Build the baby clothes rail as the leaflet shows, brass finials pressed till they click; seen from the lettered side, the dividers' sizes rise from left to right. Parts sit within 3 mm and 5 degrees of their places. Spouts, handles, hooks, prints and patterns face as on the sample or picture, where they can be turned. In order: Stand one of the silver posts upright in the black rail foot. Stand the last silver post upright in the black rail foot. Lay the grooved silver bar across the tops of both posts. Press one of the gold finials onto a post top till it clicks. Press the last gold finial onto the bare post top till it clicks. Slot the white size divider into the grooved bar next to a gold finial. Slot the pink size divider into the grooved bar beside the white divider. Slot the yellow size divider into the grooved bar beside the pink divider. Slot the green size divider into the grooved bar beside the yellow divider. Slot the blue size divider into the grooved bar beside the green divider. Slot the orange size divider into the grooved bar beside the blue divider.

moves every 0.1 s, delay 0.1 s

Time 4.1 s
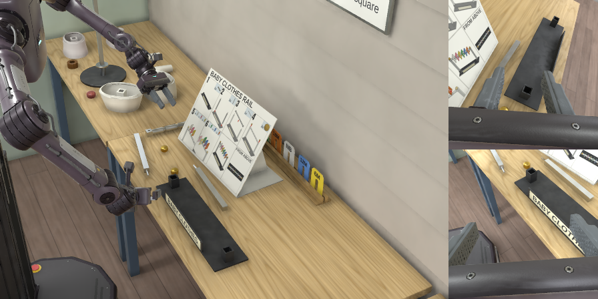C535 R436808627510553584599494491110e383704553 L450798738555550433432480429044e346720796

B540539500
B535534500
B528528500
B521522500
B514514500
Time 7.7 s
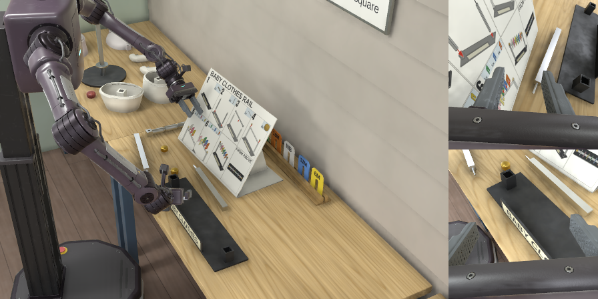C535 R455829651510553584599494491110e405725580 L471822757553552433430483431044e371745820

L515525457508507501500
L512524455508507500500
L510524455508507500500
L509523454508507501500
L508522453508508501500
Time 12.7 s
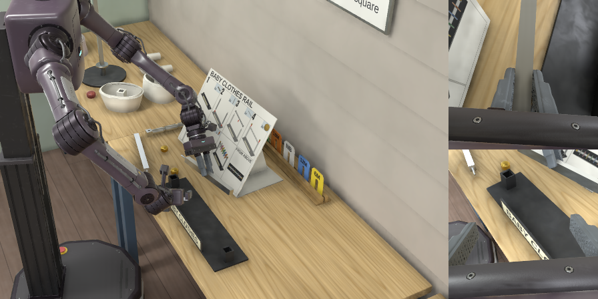C535 R455829651510553584599495491110e404725579 L483848702528576441429475434019e405762778

L491489500493486511500
L492490500493486511500
L492490500494486511500
L492489500494486511500
L492489501493486510500
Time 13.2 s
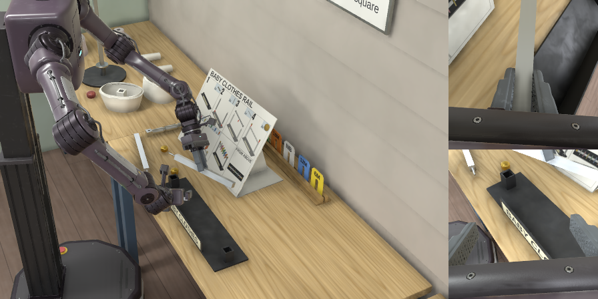C535 R455829651510553584599494491110e404725579 L479844701529575440454456423019e399766782

L491489501493486510500
L491489501493486511500
L491488501493487511500
L491488502493487511500
L491488502493486511500
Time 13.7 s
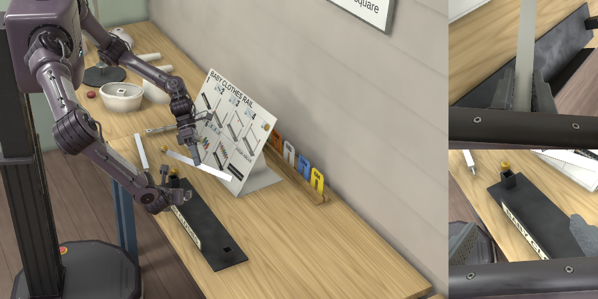C535 R455829651510553584599494491110e404725579 L475838702530573439486440421019e392769784

L490488502493486511500
L490488502493486511500
L491488502493487511500
L490489501493487511500
L491490502493486511500
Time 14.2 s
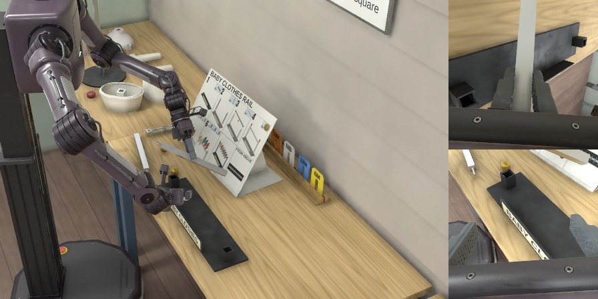C535 R455829651510553584599494491110e404725579 L470832702531572437524430432019e385771785

L490490502492486511500
L490490502492487511500e486506496
L490490502493487511500
L491490502493487511500
L491490502493487511500
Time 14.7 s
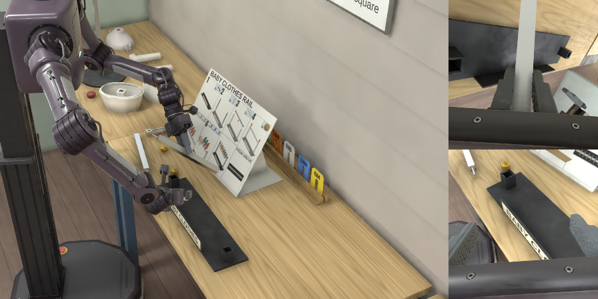C535 R455829651510553584599494491110e404725579 L465827703532570436555431452019e377774784

L491490502493487511500
L490491502492487512500
L490491502492487512500
L491491502493487511500
L491491502493487511500
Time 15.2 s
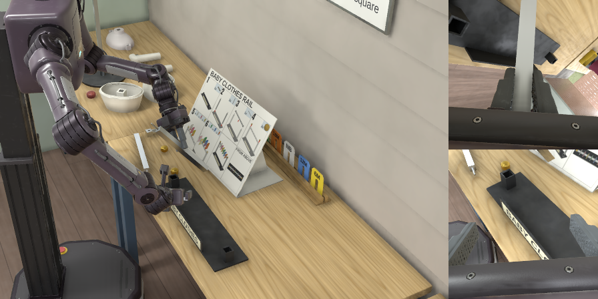C535 R455829651510553584599494491110e404725579 L460823704533568435578442478019e370776783

L491491503492487512500
L491492503492487512500
L491493502493487511500
L491494501493488511500
L492494502492488512500e490503490
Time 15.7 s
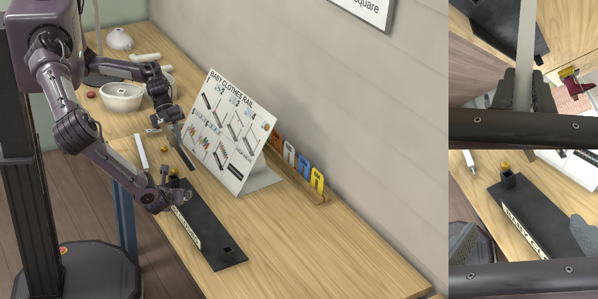C535 R455829651510553584599494491110e404725580 L456819705534567434591460507019e363777781

L492495502492487512500
L493497502493487512500
L494498502493488512500
L495500501492488512500
L495502501492488511500
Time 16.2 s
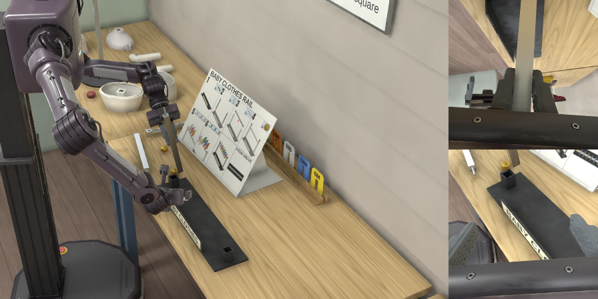C535 R455829651510553584599494491110e405725580 L453818705535565433593485534019e357779776

L496503501494490509500
L498502501496493506500
L498502501498497503500
L499500501499499501500
hold
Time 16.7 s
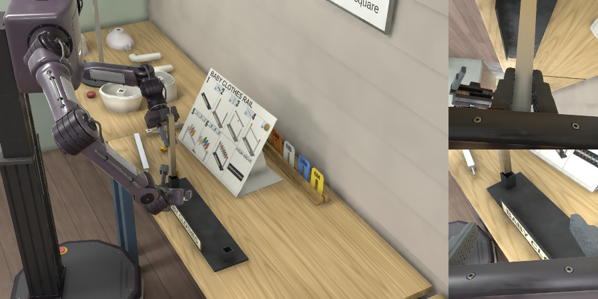C535 R455829651510553584599494491110e405725580 L452820705535564432589500546019e354779773

hold
hold
hold
L498499502
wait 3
L499502501
L499506500
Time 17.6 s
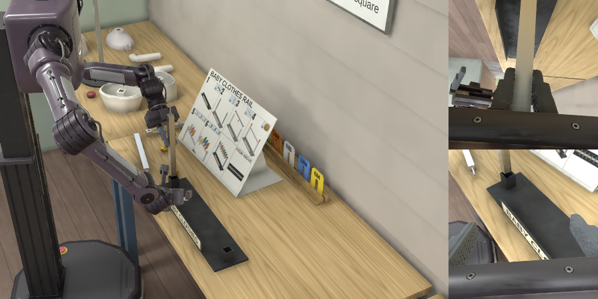C535 R455829651510553584599494491110e405725580 L452820706535564432589500547019e354779773

L499506500
L499504501
L499504501
L499505501
hold
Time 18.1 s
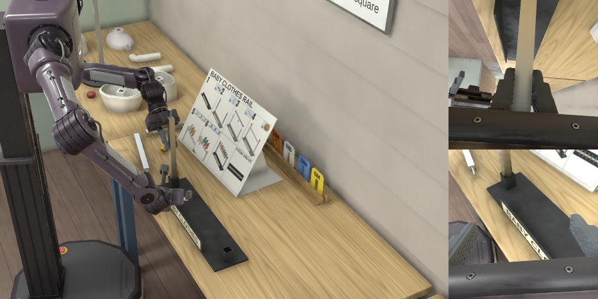C535 R455829651510553584599494491110e405725580 L452823705536564432589500547019e354779772

hold
hold
L498506501
L498513501
L498516501
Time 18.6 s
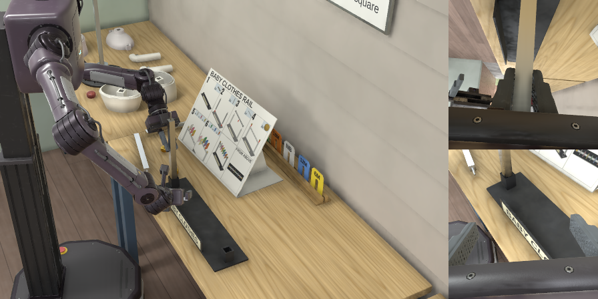C535 R455829651510553584599494491110e405725580 L452826705536564432588500547019e354779772

L499514501
L499510501
L499507501500500500525
hold
hold
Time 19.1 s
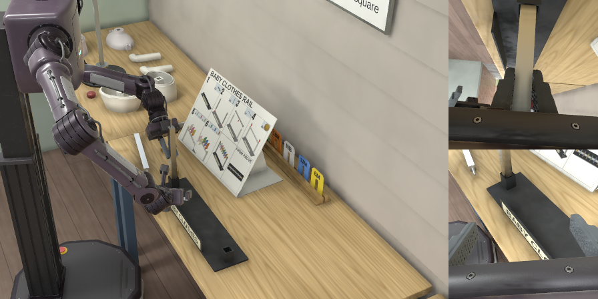C535 R455829651510553584599494491110e405725580 L452832705536564432589500546019e354779772

hold
hold
hold
hold
hold
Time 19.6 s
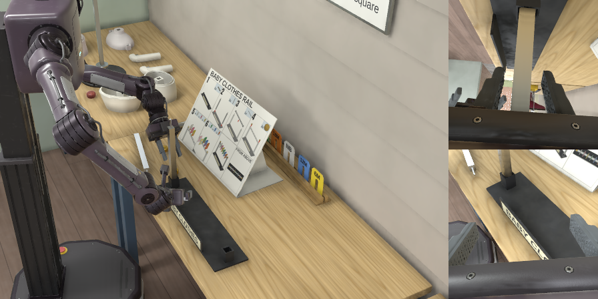C535 R456829651510553584599495491110e405726580 L452833705536564432589500547044e355779772

hold
hold
hold
hold
hold
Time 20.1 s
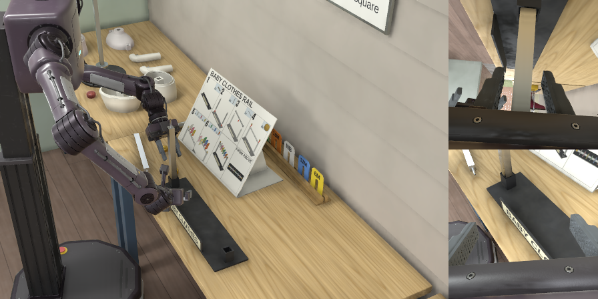C535 R455829651510553584599494491110e405725580 L452833705536564432589500547044e354779772

hold
R491503509500503505460 L492496514
R483507517500506511460 L484492526500501499500e484496512
R479509524500507514460 L478493527504503494500
R479510526499508516500 L475497520508507489500
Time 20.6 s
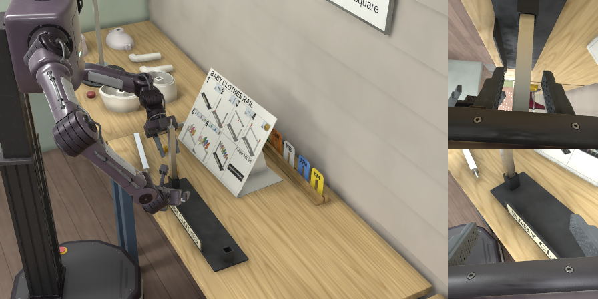C535 R452831654510554584599503487110e404726580 L449831711536564432589500546044e351778775

R482509526499509516500 L473501512510509487500
R484509525499509516460 L471504506510509487500
R485508525499509517463 L470505503510509488500
R486507524499510517500 L470505501511509488500
R486507525499510516500 L471506503511509487500
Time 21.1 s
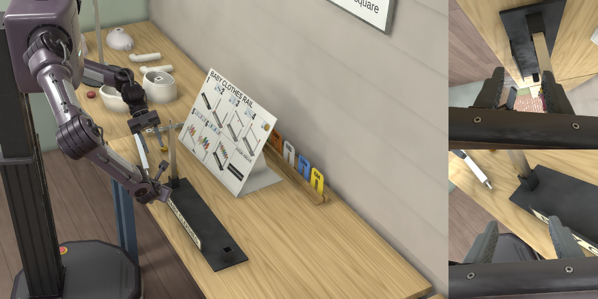C535 R443836668506558581590532471052e406731582 L434832717540567438592473529044e335772783

R486508525499510516500 L471506504511509488500
R486507525499510516500 L473505507512509488500
R486507524498510516500 L475505509512510488500
R487507524498510516500 L476504511512510489500e483483510
R488507524498510516500 L478504512512510489500e484482509
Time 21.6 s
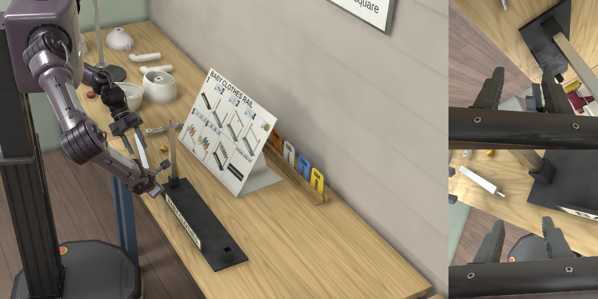C535 R435841681503561579569557454044e407738586 L419835719545571446586448504044e322762789

R486507524498510516500 L479503513512510489500
R487507524498511515500 L478504515512510490500
R488506524498511515500 L479503516512510490500
R488506524498510515500 L480503517513510490500
R489506524497511515500e506513514 L481503518513510491500
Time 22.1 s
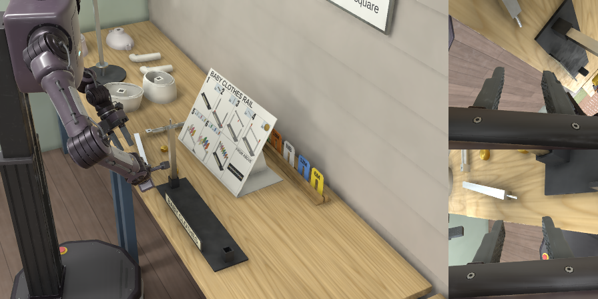C535 R428845695499564577538571441044e409746592 L407837727550573454572435475044e315752795

R489506523497511515500 L482503518513510491500
R489505524498511515500 L482502519513510491500
R489505524497511515500 L481502520514510492500
R490504524497511515500 L480501522514510492500
R491503524497512515500 L480500522514511492500e508480522
